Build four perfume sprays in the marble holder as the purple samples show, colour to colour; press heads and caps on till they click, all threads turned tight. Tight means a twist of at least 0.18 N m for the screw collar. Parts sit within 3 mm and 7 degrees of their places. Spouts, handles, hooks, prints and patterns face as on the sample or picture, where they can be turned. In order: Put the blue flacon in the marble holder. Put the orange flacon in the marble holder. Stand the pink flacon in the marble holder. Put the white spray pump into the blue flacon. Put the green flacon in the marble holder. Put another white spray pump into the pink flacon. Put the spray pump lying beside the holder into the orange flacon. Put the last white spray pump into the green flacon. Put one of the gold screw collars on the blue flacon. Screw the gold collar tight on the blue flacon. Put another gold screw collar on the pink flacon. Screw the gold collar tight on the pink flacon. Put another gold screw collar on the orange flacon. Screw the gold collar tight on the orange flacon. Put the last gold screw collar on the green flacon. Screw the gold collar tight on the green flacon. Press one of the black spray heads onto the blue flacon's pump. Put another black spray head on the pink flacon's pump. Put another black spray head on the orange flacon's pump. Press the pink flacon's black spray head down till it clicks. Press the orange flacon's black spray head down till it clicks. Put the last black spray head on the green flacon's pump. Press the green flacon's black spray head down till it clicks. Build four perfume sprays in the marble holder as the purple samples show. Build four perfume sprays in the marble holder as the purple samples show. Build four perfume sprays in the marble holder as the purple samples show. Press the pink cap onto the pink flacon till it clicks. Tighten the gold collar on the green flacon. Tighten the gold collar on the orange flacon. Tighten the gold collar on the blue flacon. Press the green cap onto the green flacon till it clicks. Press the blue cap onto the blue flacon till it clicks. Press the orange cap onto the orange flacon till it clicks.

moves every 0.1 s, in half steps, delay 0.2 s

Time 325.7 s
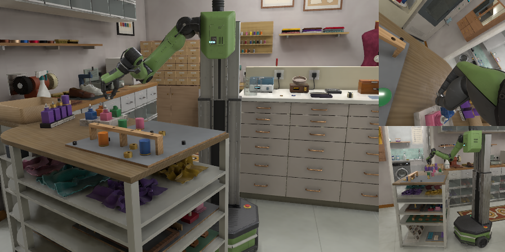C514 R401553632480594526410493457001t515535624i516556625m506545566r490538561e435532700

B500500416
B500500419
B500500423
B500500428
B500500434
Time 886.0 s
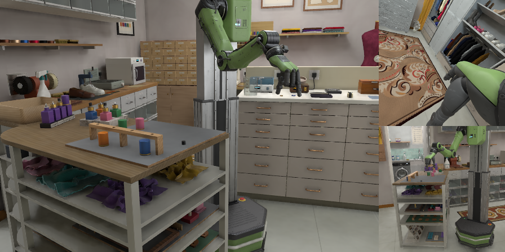C514 R590540542502600495540495408071t515488623i515604624m506543574r490540566e544514629

B502500496
B499500489
B500500478
R500502497 B500500467
B500500458
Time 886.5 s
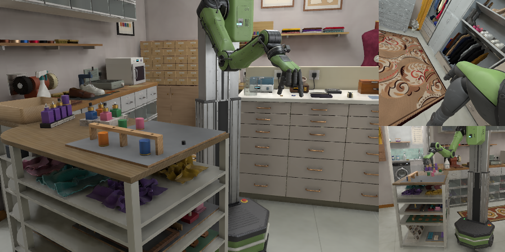C514 R588540539502600495538495408071t515488623i515604624m506543574r490540566e546514624

B500500450
R496498502500502500500 B500500442
B500500434
B500500428
B500500423
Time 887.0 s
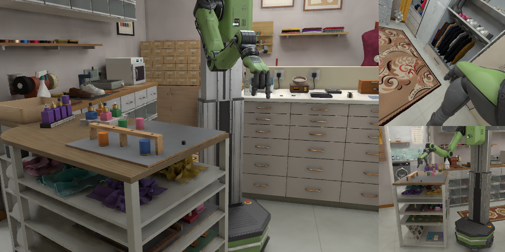C514 R558540535501600495521495402071t515488623i515604624m506543574r490540566e532515627

R500500500 B500500419
B500500415
B500500414
B500500413
B500500413
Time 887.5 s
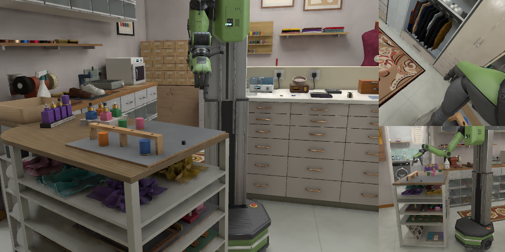C514 R509540541500600495493495400071t515488623i515604624m506543574r490540566e510515636

B500500415
B500500418
B500500422
B500500426
B500500433
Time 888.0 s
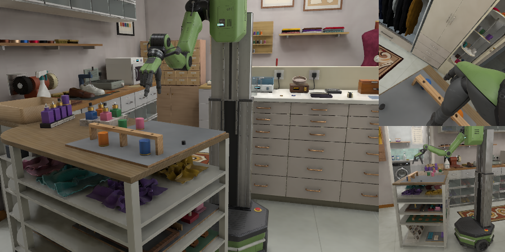C514 R460540562498600495464495407071t515488623i515604624m506543574r490540566e489515652

R500500500500500500500 B500500440
B500500448
R501500498 B500500456
B500500465
B500500475
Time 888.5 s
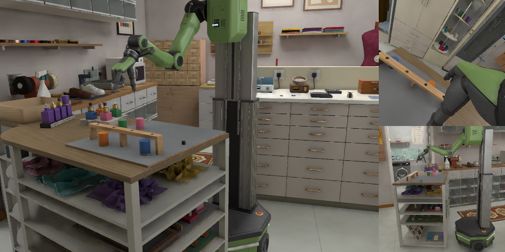C514 R430540586497600496444495417071t515488623i515604624m506543574r490540566e477515669

R501500498 B500500485
R502500497
hold
hold
hold
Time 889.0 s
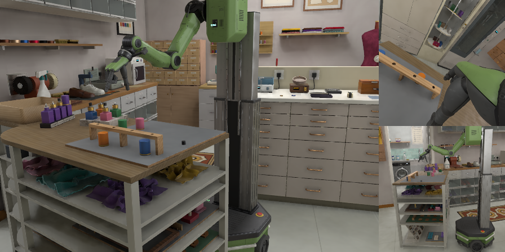C514 R422540594497600496439495421071t515488623i515604624m506543574r490540566e474514675

hold
R494500508500508497500t500501501i500498501
R487500515499516492500t500510501i500490501
R477502526499524487500t500513501i500488501
R473500532499530484500t500515501i500488500
R468502539499534484500t500513500i500488500
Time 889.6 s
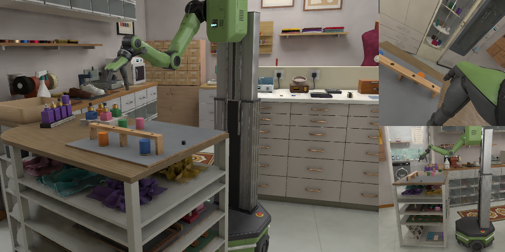C514 R421540595499600495435496424065t515491624i515600625m506543574r490540566e474514675

R467502540499536484500t500513500i500488500
R467502543498538486500t500513500i500488500
R467502543498538486500t500511500i500488500
R468506546499538487500t500509500i500488500
R468506546499538487500t500509500i500495500
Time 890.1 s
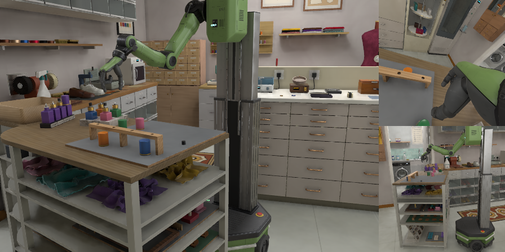C514 R414541604511599492416505446033t515514624i515579625m506543574r490540566e468514680

R468508549499540487500t500507500i500495500
R468508549501540488500t500504499i500492498m500500499r500500499
R469508551501540488500t500501500i499497500m500501500r501500500
R471508553501538491500t500507499i500494499m500500499
R472510554501538491500t501517496i502486496m500500497r500500497
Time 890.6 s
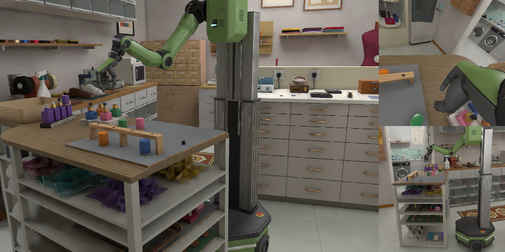C514 R406542616519597486404515478014t515526624i516566625m506543574r490540566e463514685

R471512555501540491500t500499500i500502500m500500501r499500500
R473514557502540494500m500500502
R474514558502540494500r500500502
R478514560503540495500t500497501
R476514562503540495500
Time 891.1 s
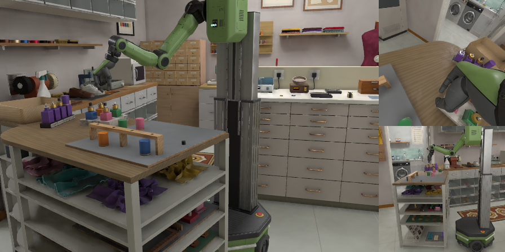C514 R399545629520596480403523512008t515530624i516563625m506543574r490540565e458514692

R480516564505540496500
R483518563505540496500
R484518565507540497500
R486518566507540497500
R486520569507540500500
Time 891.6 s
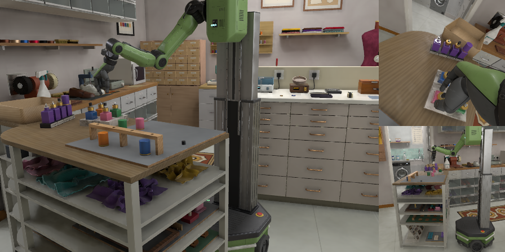C514 R394549644516596476415526546013t515527625i515566625m506543574r490540566e455514699

R491522569507540500500
R492522570510540500500
R496522568510540500500
R498522569509540501500
R501524569510538502500
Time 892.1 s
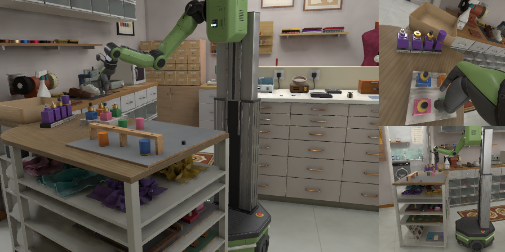C514 R390555661508597478437523574013t515527625i515566625m506543574r490540566e453514707

R503526566512538501500
R504528561513538499500
R503530551512540496500
R502530543511538495500
R501528527509534494500
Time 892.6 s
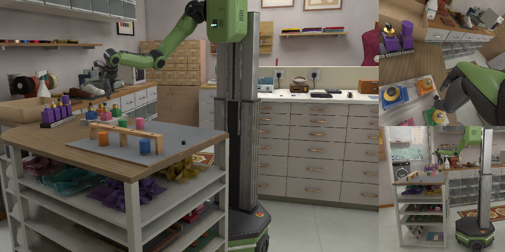C514 R390561678501599485466514593013t515527625i515566625m506543574r490540566e452514712

R502526518507530493500
R505522511506526492500
R505520506505522493500
R505514503503518495500
R504510501503512495500
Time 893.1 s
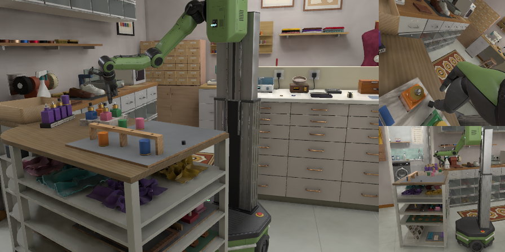C514 R390568685503600492495508600013t515527625i515566625m506543575r490540566e449511707

hold
R502502501501502498500
R500500500
hold
hold
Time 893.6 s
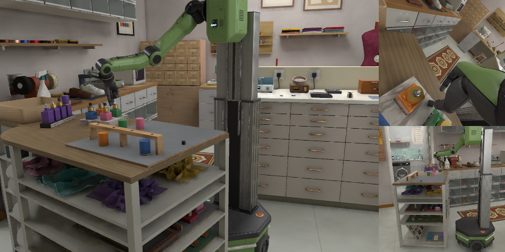C514 R391571686506600493505506600013t515527625i515566625m506543575r490540566e448508703

R502508497500500500500
R503516495497500500500
R502522494
R502522494497500500500
R503522495
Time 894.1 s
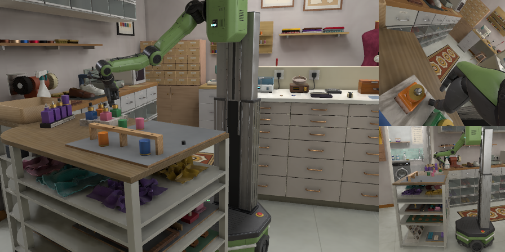C514 R392573685506600493505507600013t515527625i515566625m506543575r490540566e448508702

R502522497497500500500
R501520498
R501520498497500500500
R501520496
R502518497497502500500
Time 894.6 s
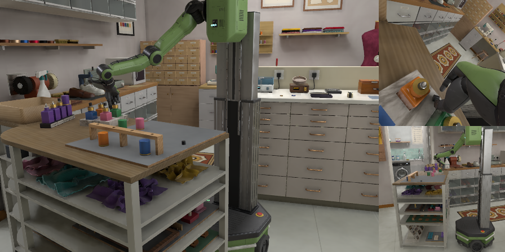C514 R392578684506599491505509599013t515527625i515566625m506543575r490540566e449508700

R501514498
R501512498
hold
hold
hold
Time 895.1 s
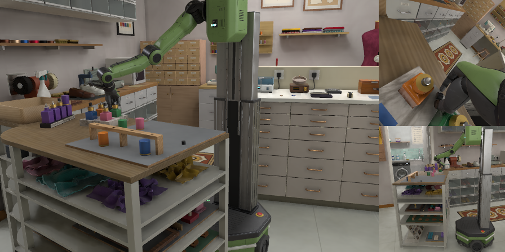C514 R392582683506599489506511599013t515527625i515566625m506543575r490540566e449507699

hold
hold
R502498501
hold
R500498503
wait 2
R500502497
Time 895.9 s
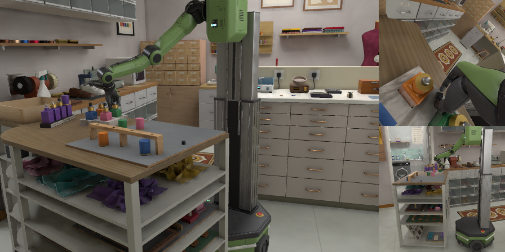C514 R392582684506599489506511599013t515527625i515566625m506543575r490540566e449508699

hold
R500502497
hold
R500500497500500500500
hold
hold
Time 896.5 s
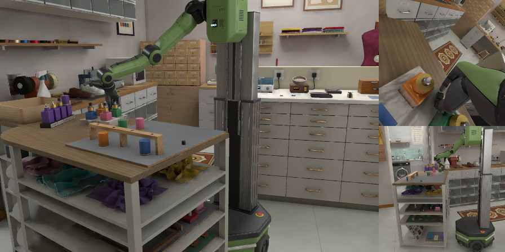C514 R392583683506599489506511599013t515527625i515566625m506543575r490540566e448507698

R500500500
Rt500506500i500497500
hold
Rt500506500i500496500
Rt500505500i500496500
Rt500505500i500501500
Rt500503500i500501500
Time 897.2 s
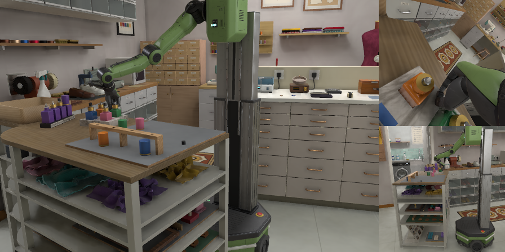C514 R392582683506599489506511599005t515534625i515564625m506543574r490540566e448507698

Rt500504498i501494498m500500499
Rt501508497i502488497m500500497r500500497
Rt501511496i502484496
Rm500500497r500500497
Ri502486496m500500497r500500497
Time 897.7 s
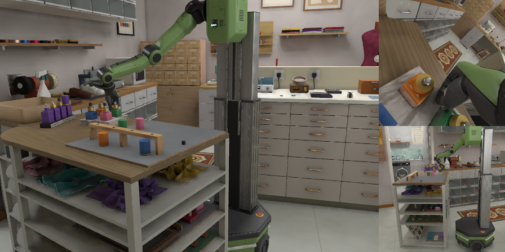C514 R392582684506599489506511599002t516537624i516564625m506544573r490540564e448507698

Ri502487496m500500497
Rm500500497r500500497
Rm500500497r500498500
hold
hold
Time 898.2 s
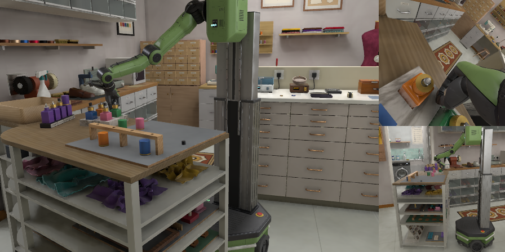C514 R392582684506599489506511599002t515537624i515563626m507544568r490540560e448507698

Rr500499501
Rr500499501
Rr500499501
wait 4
R497484498500496503500
R491466499500492503500
R488442504501484506500
R490428508501478508500
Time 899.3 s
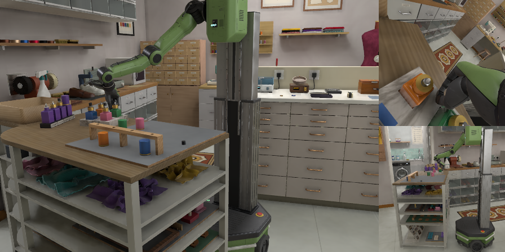C514 R392580683505599489504511599001t515537624i515562626m507544566r490537562e449508699

R496424509502470511500
R500430507500466514500
R502438504499464516500
R504444501499464516500
R504446498499464516500
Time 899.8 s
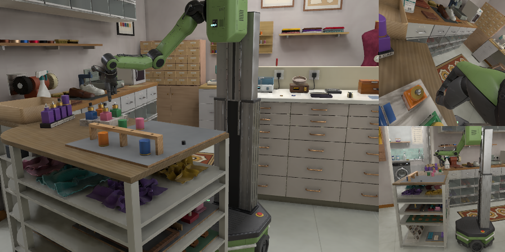C514 R390563685498599490480510598002t515537624i515562625m507544566r490537562e451513712

R503446495497464518500
R504450491496464519500
R505456486495464518500
R504468476494464515500
R501480467491464516500
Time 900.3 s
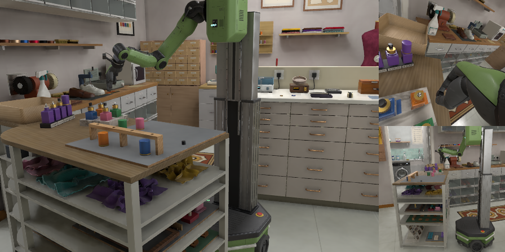C514 R390550684486598485449506586002t515537624i515562625m507544566r490537562e453515726

R504496456488464514500
R506508450486464512500
R510518444483466510500
R514526441480466511500
R522532440479466510500
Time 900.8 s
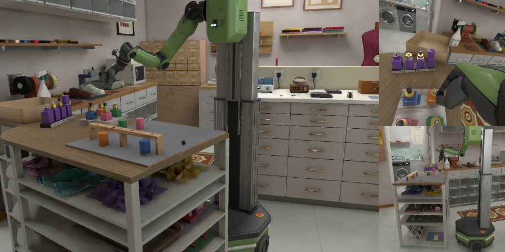C514 R391547673481594471424505565002t515537624i515562625m507544566r490537562e456517733

R530536440480466508500
R536536442480466508500
R542538444477466508500
R551540448475468507500
R559542451475468507500
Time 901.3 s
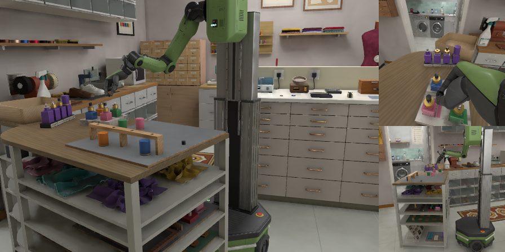C514 R398555658486586450408507539002t515537624i515562625m507544566r490537562e464522736

R569544458474470506500
R576546465474470506500
R583546475474472506500
R587546483474474506500
R588546493474478506500
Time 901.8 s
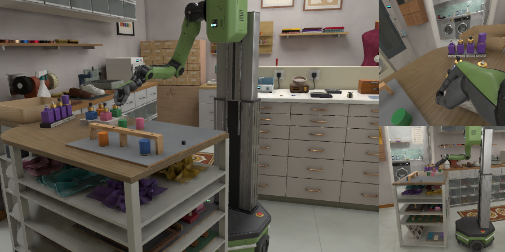C514 R414566646498572430401507511002t515537624i515562625m507544566r490537562e477528740

R585546503477482506500
R575544511481486503500
R567538515483490503500
R556532515486492502500
R549528514489494502500
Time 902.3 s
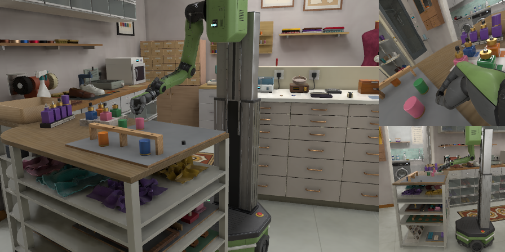C514 R435576645508557418400503493002t515537624i515562625m507544566r490537562e494531746

R537522514492496501500
R528518512494496501500
R515510506
hold
hold
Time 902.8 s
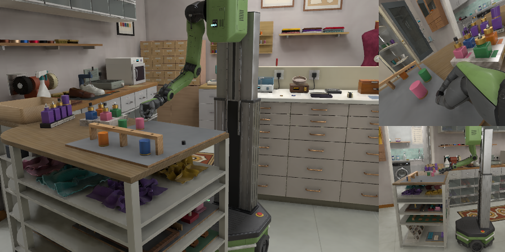C514 R445582648510550414401500488002t515537624i515562625m507544566r490537562e502531748

R500498500500500500500
hold
hold
R502500501
hold
hold
R500498500
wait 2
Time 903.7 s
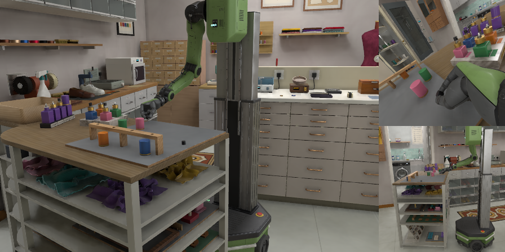C514 R445582649510550414401500488002t515537624i515562625m507544566r490537562e503531749

R500502500
R500506500
R500510500
R500510500
R500510500
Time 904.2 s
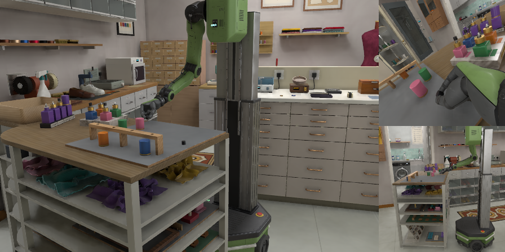C514 R445583649510550414401500488002t515537624i515562625m507544566r490537562e503531748

R500508500
R500510500
R500510500
R500510500
R501508498
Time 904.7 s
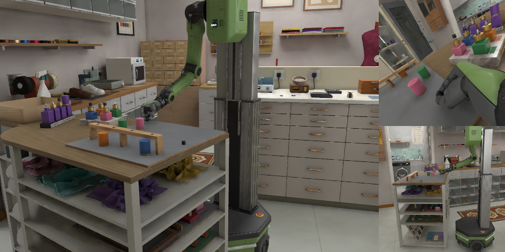C514 R445586649510550414401500489002t515537624i515562625m507544566r490537562e503532747

R500508500500500500500
R500510500
R500508500
hold
R502502501r500499501
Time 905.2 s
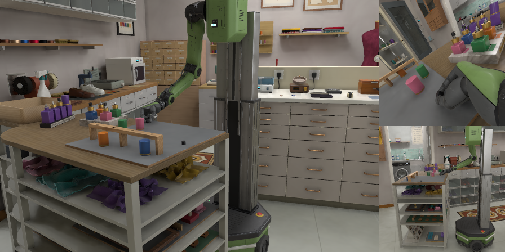C514 R445588649510550414401500489002t515537624i515562625m507544566r490537562e503532746

hold
Rr500499502
Rt500505498i501494498r500500501
Rt500501500i500499500r500501499
Rt500499500i500502500r500501499
Rt500498500i500503500
Rt500497500i500504500
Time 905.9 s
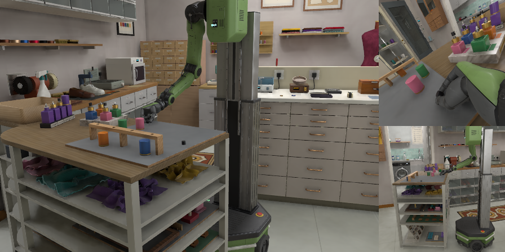C514 R445588649510550414401500489003t515535624i515563626m507544566r490536563e503532746

Rt500492500i500506500m500500502r500501501
Ri500503500m500499503r500503503
Rm500498504
Rt500497500i500499500m500499504r500503503
Rm500500502
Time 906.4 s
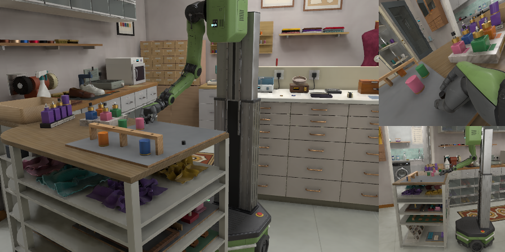C514 R445588649510550414401500489014t515528624i515569626m507543569r490538563e503532746

Rt500499500m500501502r500503503
hold
Rm500501502r501502503
hold
hold
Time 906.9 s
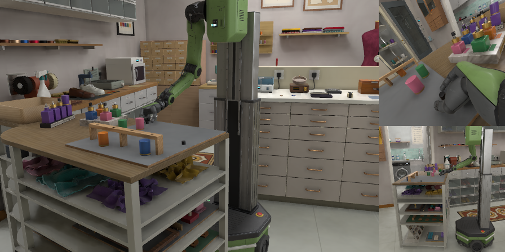C514 R445588649510550414401500489015t515526624i515568626m507543573r490541566e503532746

R502490501
R502476501r500500501
R502462501
R502460501r499499499
R502472501
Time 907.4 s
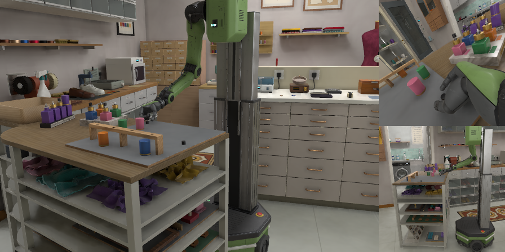C514 R445585649510550414401501489015t515526624i515568626m507543574r491542568e503532747

Rr500499499
R500500500500500500500
hold
hold
hold
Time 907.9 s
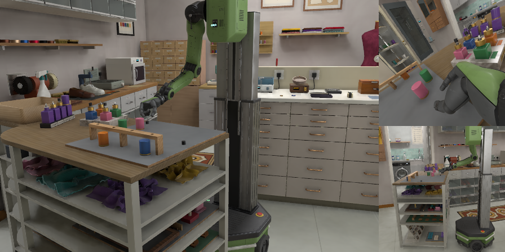C514 R445580649511550414401501488015t515526624i515568626m507543574r490540566e502531750

Rt500499500i500502500m499500501
Rt500491502i501511502m499501512
R501500498t500478502i503524502m498510532
Rt500469499i506527499m498538546
Rt500472497i506524497m501559536
Ri505514497m502549516
Rm502527501
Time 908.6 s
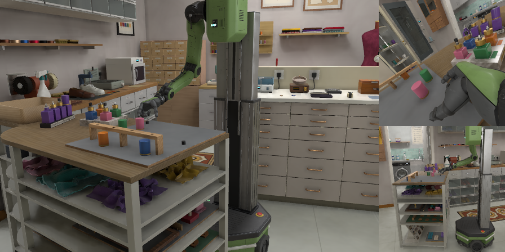C514 R445580649511550414401501488067t515499626i520595627m504567618r490540566e503531750

hold
hold
R496498495505498503500t500513501i500492501m500491500
R494496488513496509500t500517501i500488501m500487500
R491494481520492517500t500514500i500487500m500487500
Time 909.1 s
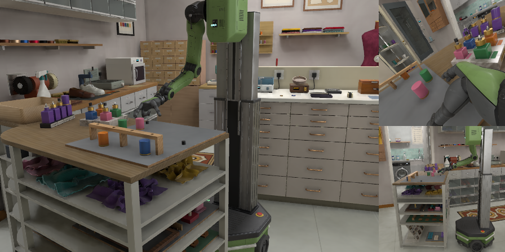C514 R445580649511550414401501488096t515488623i524605624m506606625r490540566e503531750

R489494480526490518500t500512500i500489500m500487500
R489492480530488521500t500515500i500488500m500488500
R489492480532488520500t500514500i500488500m500488500
R491492484532486520500t500512500i500488500m500488500
R492492487532486517500t500509500i500488500m500488500
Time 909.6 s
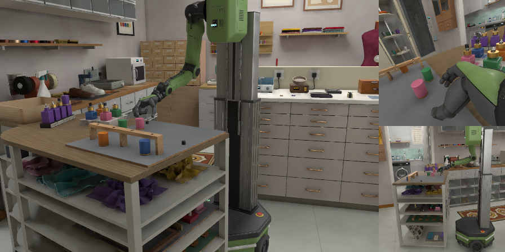C514 R443580645508568427403489479055t515514624i523584625m506584625r490540566e501532746

R494492491532486517500t500498500i500499500m501500500
R495492494533484516500t501504499i500498499m500498499r500500498
R497494498533482516500t500499500i500498500m500498500r499500500
R498494499533482516500t500504500i500496500r500500499
R500494503532482513500t500507499i500495500m500496500r500500497
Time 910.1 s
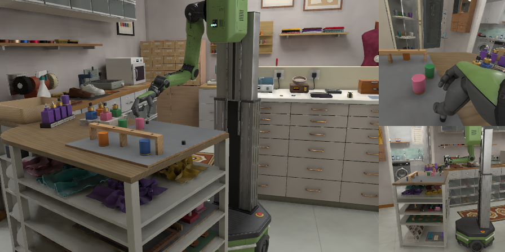C514 R441579643504587451409483463036t515523624i523573625m506574625r490540565e499533740

R501494506534482511500t500499500i501500500m500500501r500500501
R504496508532480510500t500503500i500498500m500498500r500500501
R506498512533480508500t500498501i500499500r500500502
R506502512530480506500t500503500i499498500m500498499
R506506512525482506500t500499500i500500501m500499500
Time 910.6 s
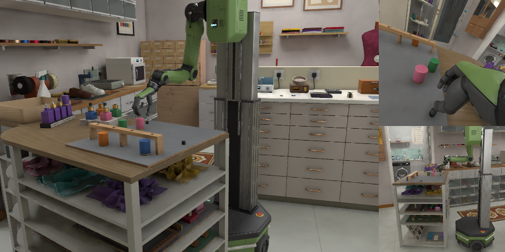C514 R441578646500598478419487443028t515526624i524569625m506570625r490540566e497534736

R506510512521484505500t500499500i500501500
R506508509518488503500
R504508508514490500500
R504508505510492500500
hold
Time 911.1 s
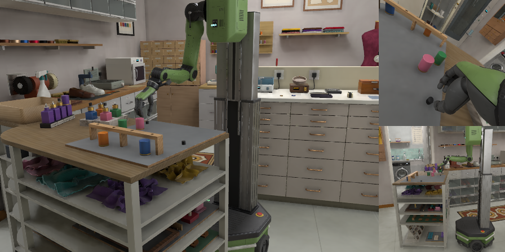C514 R442579649498600498428497431028t515526624i524569625m506568625r490540566e496534732

R502502501502498501500
hold
R500500500500500500500
R500502500
R505510496500500497500
R510518492
